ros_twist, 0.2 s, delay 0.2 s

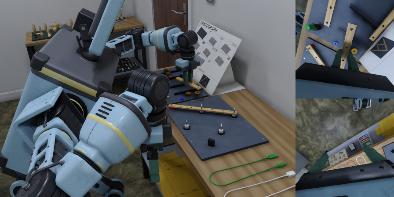R 349 -384 231, 0 -1 -100, 0 100 -1, 110. L 492 356 86, -1 0 -100, 80 60 0, 19. Base. Camera 386 -996 744, -6 88 -48, 100 3 -8

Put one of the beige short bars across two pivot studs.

right_twist: {linear: {x: 0.000, y: 0.000, z: 0.000}, angular: {x: 0.00, y: 0.00, z: 0.00}}
right_gripper: {position: 0.110}
left_twist: {linear: {x: 0.024, y: -0.232, z: -0.001}, angular: {x: 0.01, y: -0.01, z: 0.45}}
left_gripper: {position: 0.000}
cmd_vel: {linear: {x: 0.000, y: 0.000}, angular: {z: 0.00}}
